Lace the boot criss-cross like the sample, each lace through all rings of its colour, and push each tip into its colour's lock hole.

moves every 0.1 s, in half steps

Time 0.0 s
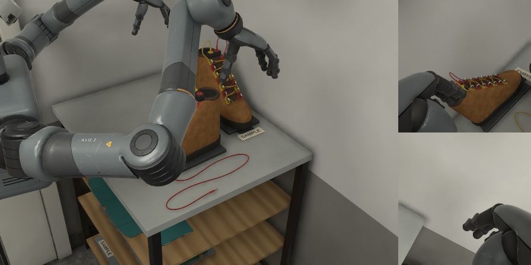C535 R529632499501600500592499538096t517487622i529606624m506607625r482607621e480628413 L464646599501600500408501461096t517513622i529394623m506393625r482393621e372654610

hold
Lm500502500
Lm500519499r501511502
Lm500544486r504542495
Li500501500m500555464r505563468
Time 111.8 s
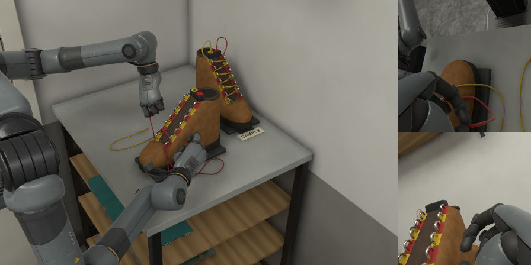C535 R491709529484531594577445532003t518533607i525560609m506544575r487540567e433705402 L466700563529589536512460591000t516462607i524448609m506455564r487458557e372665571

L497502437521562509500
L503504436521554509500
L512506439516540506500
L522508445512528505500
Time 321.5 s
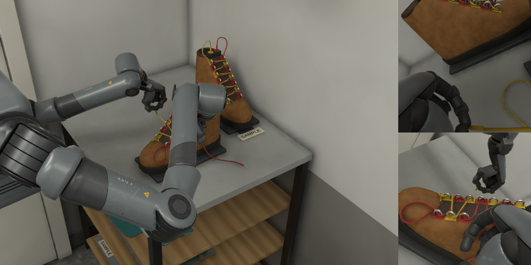C535 R498702526512599503459502591004t517532608i525561609m506544575r487540566e484673419 L462716589496600494438492422000t517460607i524449609m506455566r487458559e367694546

R502508510502568508500 L462556573495552495500
R502506508508566506500 L464558556510548489500
R499504506512566505500 L480552517514536490500m500501501r500500501
R499504506516566506500 L500544482513520493500
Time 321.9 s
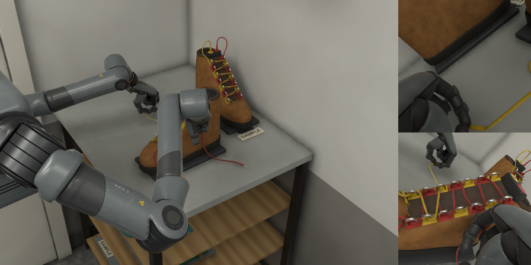C535 R498703528508600503509497600004t517532608i525561609m506544575r487540566e479680417 L456728600498600497415497448000t517460607i524449609m506456567r487458559e356693550

R501504504522564505500 L513536460507508496500
R500504502526562506500 L518530455
R498502500531560507500 L514522466i500502498
R498502499534558506500 L507516480t501499500i500502499
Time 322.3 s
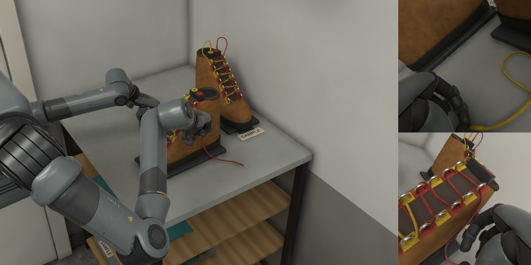C535 R498704529507598519553481582004t517532608i525561609m506544575r487540566e468691415 L459734592499600500413500451000t517460607i524449609m506456567r487458560e356696545

R497500497540552505500 L503508489i500501500
R497500495547546505500 Lt500501500i500499500
R494502493553536508500 L500500500t500501500i500499500
R494502491560524508500 L500498498t500502500i500498500
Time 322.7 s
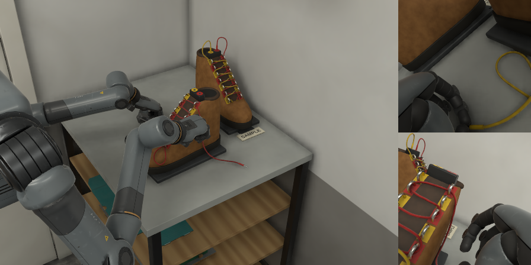C535 R497703530512587548578462549004t517532608i525561609m506544575r487540566e448702412 L459736591499600500413499451000t517461607i524448609m506456567r487458560e356697544

R496502491562508508500 L498496492t500503500i500497500
R495504489562492508500 L498494484t500506500i501492500m500500502r500500501
R497504488560480508500 L498494476t500507500i501491500m500500504r500501504
R500504490556472509500 L497496470m500500505r500501505
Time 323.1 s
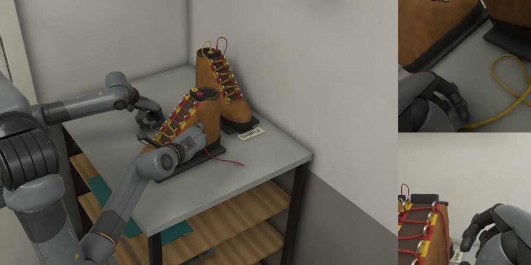C535 R495703529504557582581450531004t517532608i525561609m506544575r487540566e432706405 L459735588500600500413500450002t517467607i525441609m506456569r487459561e355697543

R500504498547470507500 L498498476m500500505r500501505
R499506506538472505500 L501500487t501501501
R499510515524482505500
R498510517511492503500 Lm500500501
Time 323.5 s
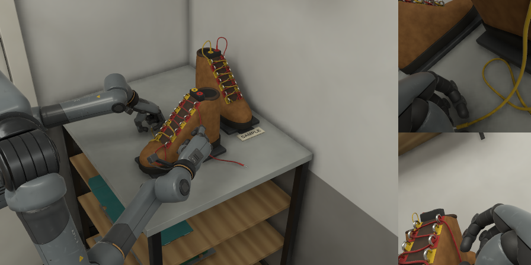C535 R495703530485532593577445531004t517532608i525561609m506544575r487540566e436704403 L459734584499600500413500451006t517470608i525438609m506456574r487460566e354698542

R497504513 L498500500
R499502504
hold
hold
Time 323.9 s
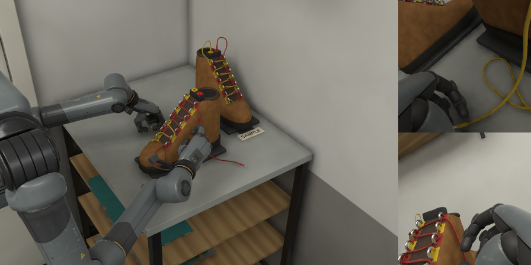C535 R494704532484531594577445531004t517532608i525561609m506544575r487540566e437705404 L459734585499600500413500450006t517470608i525438609m506456575r487460566e354698542

hold
hold
L500498500500494500500
L503498503500484498500
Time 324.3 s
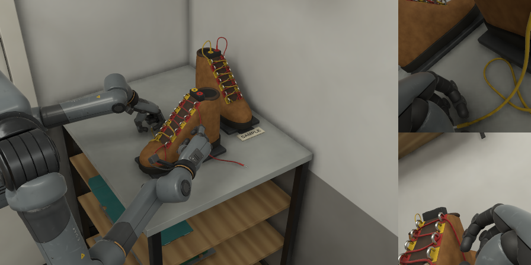C535 R494704532484531594577445531004t517532608i525561609m506544575r487540566e437705404 L459734585500600500415500447006t517470608i525438609m506456575r487460566e354698541

L505498505500476498500
L507498504500474500500
L507498502502480500500
L502502501
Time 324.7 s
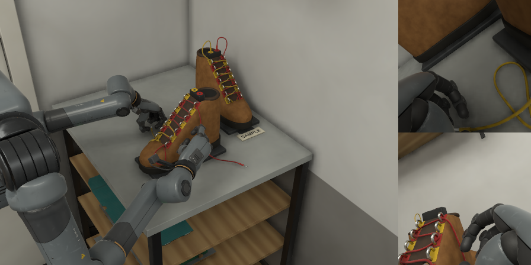C535 R494704532484531594577445531004t517532608i525561609m506544575r487540566e437705404 L460734585501600500425500434006t517470608i525438609m506456575r487460566e357700538

L500506500500498500500
L498510500
L500510500
L500506500
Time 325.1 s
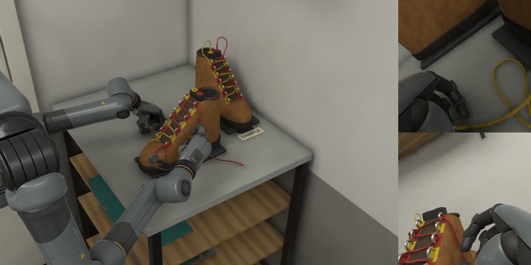C535 R494704532484531594577445531004t517532608i525561609m506544575r487540566e437705404 L460736586501600500425500434006t517470608i525438609m506456575r487460566e357700538

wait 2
L500502498
L498502499500500502500
Lt500496500i500505500
L500502498
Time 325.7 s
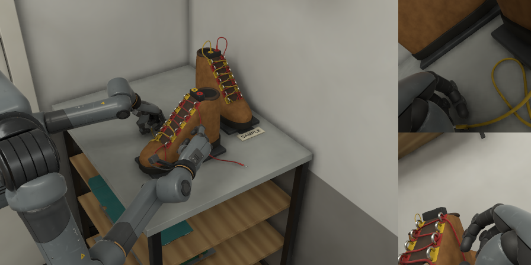C535 R494704532484531594577445531004t517532608i525561609m506544575r487540566e437705404 L460736585500600500425500434004t518468608i525439609m506456575r487460566e357700538

Lt500496500i500505500
Lt500497500i500505500
Li500505500
Lt500497500i500505500
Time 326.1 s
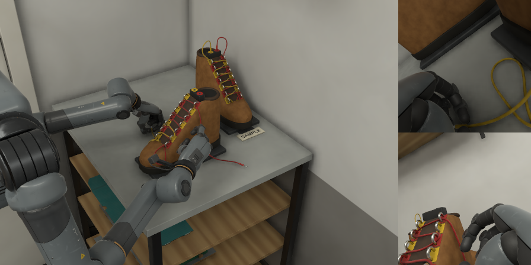C535 R494704532484531594577445531004t517532608i525561609m506544575r487540566e437705404 L460736585500600500425500434000t518464607i525446609m506456575r487460566e357700538

Lt500497500i500504500
Lt500499500i500501500
Lt500498499i500503498
Lt501495498i500506497m500500497r500500498
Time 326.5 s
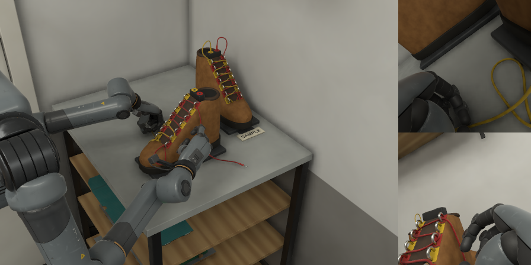C535 R494704532484531594577445531004t517532608i525561609m506544575r487540566e437705404 L460736585500600500425500434000t517463608i524448609m506456575r487460566e357700538

Lt501493497i500507496r500500497
Lm500500497
Lm500500497r500500497
Li499507495m500500497r500500497
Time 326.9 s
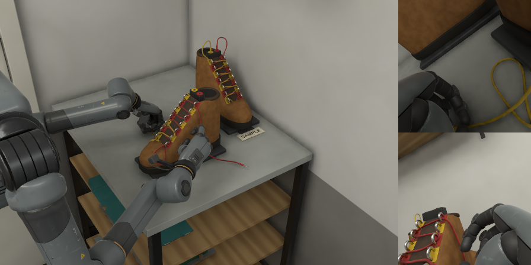C535 R494704532484531594577445531004t517532608i525561609m506544575r487540566e437705404 L460736585500600500425500434000t517462607i524448609m506456571r487460563e357700538

Lm500500497
Lm500500497r500500497
hold
Lm500500497r500499497
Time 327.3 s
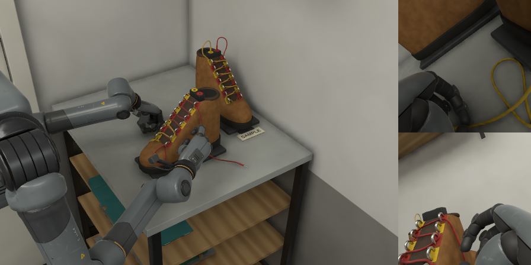C535 R494704532484531594577445531004t517532608i525561609m506544575r487540566e437705404 L460736585500600500425500434000t517462607i524448609m506456567r487460559e357700538

hold
hold
L500500500m500499498r500499499
L500494500500502500500
L500486500502506500500
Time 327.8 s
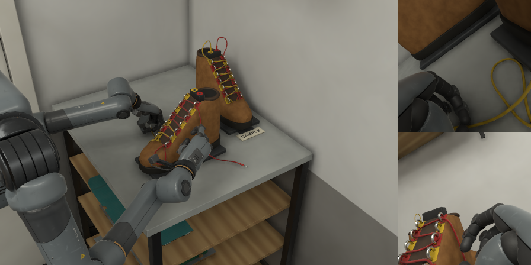C535 R494704532484531594577445531004t517532608i525561609m506544575r487540566e437705404 L460736585500600500424500435000t517462607i524448609m506455564r487458557e357700538

L502474500508516500500
L505464497515532503500
L509458494521546503500
L509456494526556504500
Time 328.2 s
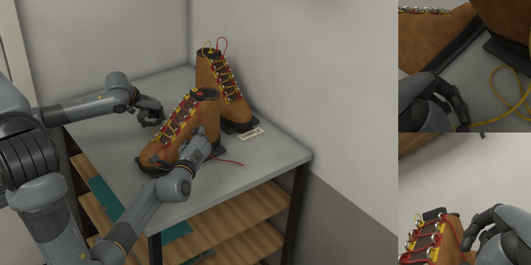C535 R494704532484531594577445531004t517532608i525561609m506544575r487540566e437705404 L461728585499599511412505454000t517462607i524448609m506455563r487458557e355698543

L509458494527560508500
L507458494525562510500
L509458494522562513500
L508460492520562516500
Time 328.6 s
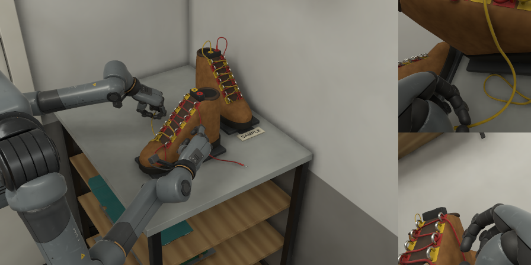C535 R494704532484531594577445531004t517532608i525561609m506544575r487540566e437705404 L463719584501595530400502500000t517462607i524448609m506455563r487458557e352690554

L506460490519562518500
L505460488517562519500
L503460489515562519500
L505462486511564520500
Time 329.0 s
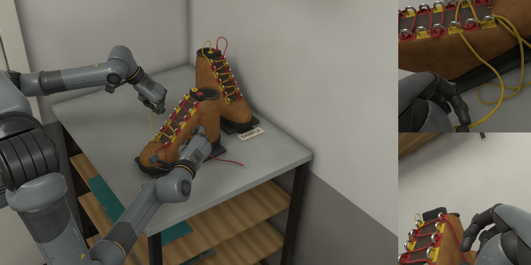C535 R494704532484531594577445531004t517532608i525561609m506544575r487540566e437705404 L464710582506590542412485545000t517462607i524448609m506455563r487458557e355679564

L506464482509564518500
L505466478509564518500
L504468472509564518500
L506470468509564518500
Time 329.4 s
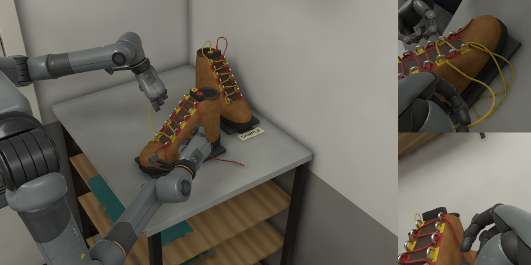C535 R494704532484531594577445531004t517532608i525561609m506544575r487540566e437705404 L465702577514588544446469579000t517462607i524448609m506455563r487458557e362669570

L507476463510564516500
L507478459512564514500
L506484455512564514500
L507488451514564515500
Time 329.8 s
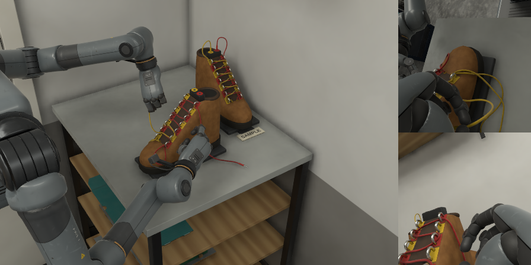C535 R494704532484531594577445531004t517532608i525561609m506544575r487540566e437705404 L467698568526587542494458590000t517462607i524448609m506455563r487458557e371663571

L507492445518564514500
L509496442517562512500
L513500443515550511500
L518502448513538509500
